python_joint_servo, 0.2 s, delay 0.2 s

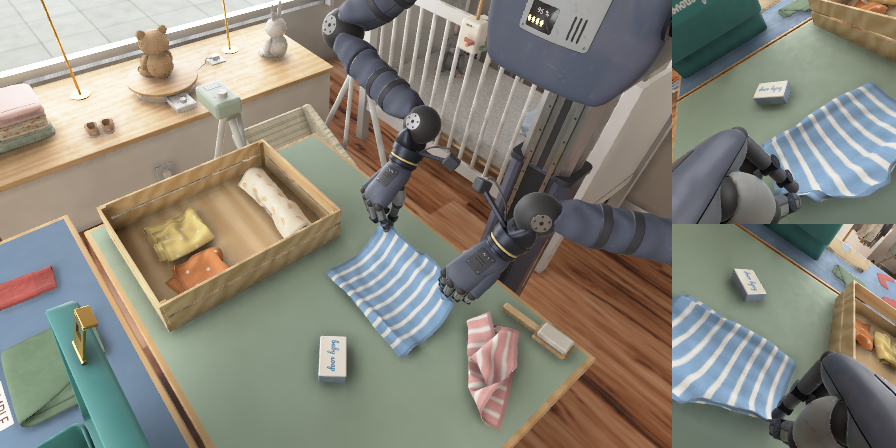R joints 26 43 -85 122 -4 -76 95, 330 -106 888, -6 12 -99, 99 -8 -7, 0, tips 14 38 125, 17 50 125, 6 45 63, -10 43 56, -22 41 51. L joints -1 33 -49 118 0 -62 58, 349 80 883, -9 -20 -98, -99 10 7, 0, tips 16 -39 125, 21 -53 126, 6 -45 63, -10 -43 56, -22 -42 51. Torso joints 877. Base. Camera 872 328 1604, -46 -51 -72, -76 65 3
right.servo_j([0.453, 0.750, -1.492, 2.124, -0.073, -1.322, 1.661])
right.gripper.move(0.000)
right.move_thumb(0.014, 0.038, 0.125)
right.move_index(0.017, 0.050, 0.125)
right.move_middle(0.006, 0.045, 0.063)
right.move_ring(-0.010, 0.043, 0.056)
right.move_little(-0.022, 0.041, 0.051)
left.servo_j([-0.017, 0.578, -0.856, 2.053, 0.008, -1.076, 1.011])
left.gripper.move(0.000)
left.move_thumb(0.016, -0.039, 0.125)
left.move_index(0.021, -0.053, 0.126)
left.move_middle(0.006, -0.045, 0.063)
left.move_ring(-0.010, -0.043, 0.056)
left.move_little(-0.022, -0.042, 0.051)
torso.move(0.877)
base.move(0.000, 0.000, 0.000)

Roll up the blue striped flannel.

right.servo_j([0.390, 0.736, -1.513, 2.083, -0.116, -1.291, 1.691])
right.move_thumb(0.017, 0.057, 0.118)
right.move_index(0.020, 0.033, 0.118)
right.move_middle(0.006, 0.045, 0.062)
right.move_little(-0.021, 0.041, 0.051)
left.servo_j([-0.077, 0.582, -0.868, 2.020, -0.024, -1.032, 1.029])
left.move_thumb(0.016, -0.057, 0.118)
left.move_index(0.019, -0.035, 0.119)
left.move_middle(0.006, -0.044, 0.063)
left.move_ring(-0.011, -0.043, 0.055)
left.move_little(-0.021, -0.041, 0.052)
